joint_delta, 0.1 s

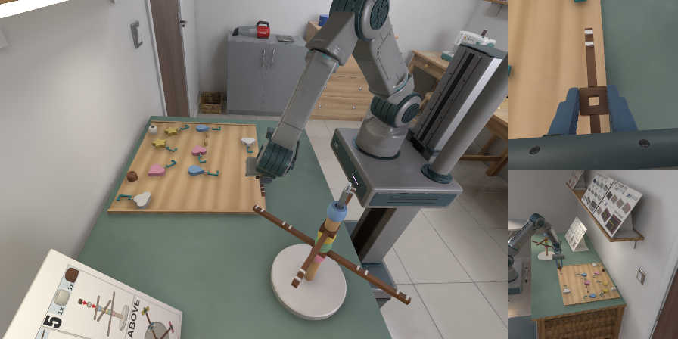R joints -23 43 12 107 133 -66 156, 485 117 78, 2 -65 -76, -100 -2 -1, 29. Torso joints 543. Base. Camera 587 721 597, -10 -76 -64, -99 6 8

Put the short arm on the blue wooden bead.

R491428528513514467443472 B500500500
